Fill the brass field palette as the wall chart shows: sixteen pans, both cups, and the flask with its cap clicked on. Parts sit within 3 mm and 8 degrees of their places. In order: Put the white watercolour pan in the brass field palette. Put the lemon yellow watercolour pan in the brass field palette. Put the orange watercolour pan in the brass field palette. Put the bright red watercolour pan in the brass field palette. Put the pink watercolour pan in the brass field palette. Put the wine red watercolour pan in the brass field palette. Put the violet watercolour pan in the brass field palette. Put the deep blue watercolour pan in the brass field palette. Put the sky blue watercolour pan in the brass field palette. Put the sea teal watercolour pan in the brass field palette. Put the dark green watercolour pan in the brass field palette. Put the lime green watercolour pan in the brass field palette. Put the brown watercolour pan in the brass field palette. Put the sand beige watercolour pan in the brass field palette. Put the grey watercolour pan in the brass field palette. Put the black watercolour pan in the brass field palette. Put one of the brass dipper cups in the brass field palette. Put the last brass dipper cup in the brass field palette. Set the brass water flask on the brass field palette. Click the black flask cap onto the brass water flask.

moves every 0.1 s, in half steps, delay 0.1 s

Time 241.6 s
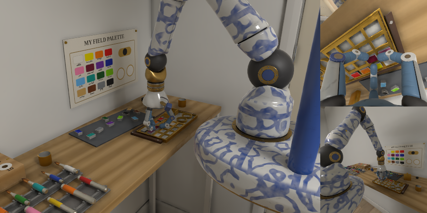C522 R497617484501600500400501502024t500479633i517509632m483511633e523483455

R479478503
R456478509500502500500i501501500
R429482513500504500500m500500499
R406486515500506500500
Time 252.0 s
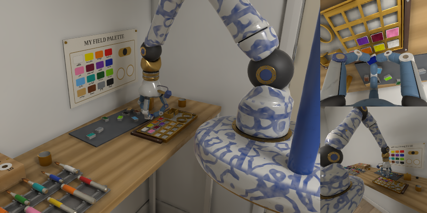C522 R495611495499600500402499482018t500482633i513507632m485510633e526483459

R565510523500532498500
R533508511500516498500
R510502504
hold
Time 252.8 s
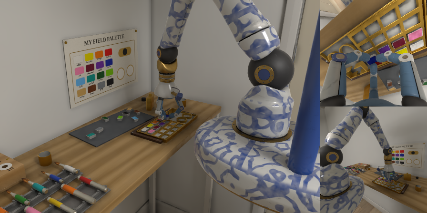C522 R507615499500600500400500503018t500482633i512508633m484509633e530482463

R500514498t500499500i501500500m499500500
Rt500498500i501501501m499501500
Rt500497500i502501501m498501500
Rt500498500m498502500
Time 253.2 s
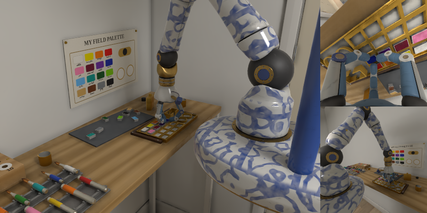C522 R507617499500600500400500504019t500481633i513508633m484510633e528484465

R500498500i502501500m498501500
R500490500t500499500i503502500m497501500
R498482502i504502500m499500500
R481476505
R460476508500498498500
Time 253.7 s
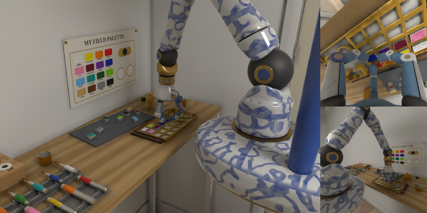C522 R507615499500600500400500504025t500479633i516510633m481511633e529483464

R431480513500494498500
R410486518500492500500
R404494519500492502500
R408500518500492502500
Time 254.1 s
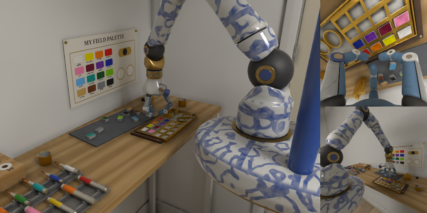C522 R493611502501600500400501500026t500479633i518511633m481511633e524486462

R427506515500494500500
R448512508502496500500
R473508504502498502500
R491502503
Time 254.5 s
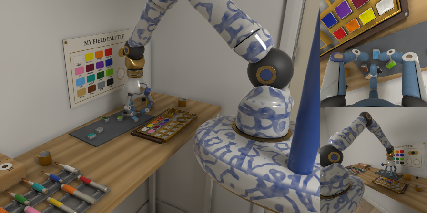C522 R477612505502600500400502496026t500479633i518511633m481511633e517493463

Re497500495
hold
hold
R500512500
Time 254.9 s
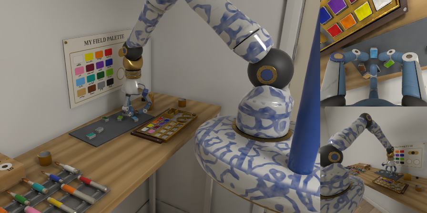C522 R476613505501600500400501495026t500479633i518511633m481511633e516494463

R500524498
R500524498
R500516500
R500510500
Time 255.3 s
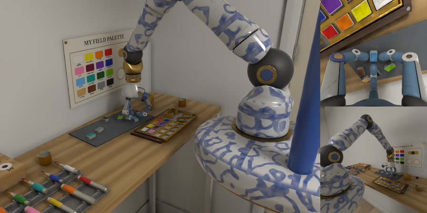C522 R476617505501600500400501495026t500479633i518511633m481511633e514496464

Rt500504500i497498500m503498500
Rt500506500i495497500m505497500
hold
R500500500t500504499i495497499m505497499
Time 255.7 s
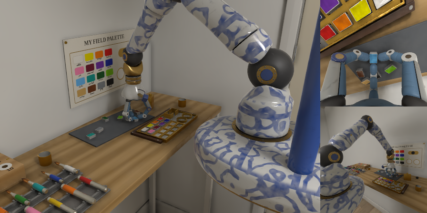C522 R476618505500600500400500495021t500482633i516509633m483510633e514497464

Rt500500499i498498499m502499499
Rt500502497i496497496m504498497
R500498500i496497497
R500486500t500503498m502499498
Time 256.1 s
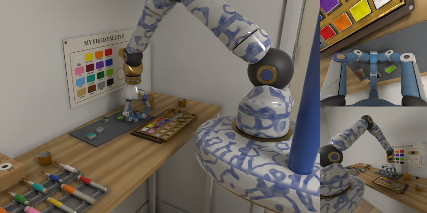C522 R476618505500600500400500495019t500482633i515509634m486508633e514497464

R502474498500502500500m501499500
R512474488500512500500
R520478475500526500500
R533484461500542500500i498496498
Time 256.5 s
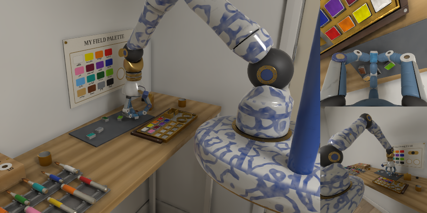C522 R477614504500600500400500499017t500482633i515510633m487507632e516494462

R540488450500554500500
R545490444498558500500
R546494442498560500500
R545496444500560500500i497495498
